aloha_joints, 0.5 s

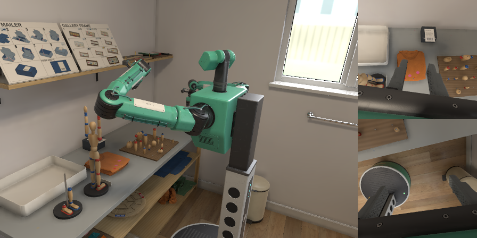R joints 21 86 -19 123 -92 94 -146, 420 -458 279, 0 0 -100, 0 -100 0, 110. L joints 111 50 -80 124 75 -87 67, 559 173 539, 69 -10 -71, -14 -99 -1, 36. Torso joints 701. Base. Camera -406 1335 927, 43 -83 -34, -88 -48 6
[1.943, 0.865, -1.392, 2.164, 1.312, -1.514, 1.163, 0.32, 0.367, 1.496, -0.330, 2.146, -1.609, 1.641, -2.543, 1.00, 0.701, 0.000, 0.000, 0.000]

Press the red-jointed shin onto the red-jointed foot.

[1.926, 0.509, -1.478, 2.145, 1.126, -1.629, 1.560, 0.32, 0.364, 1.499, -0.330, 2.146, -1.608, 1.636, -2.543, 1.00, 0.702, 0.000, 0.000, 0.000]
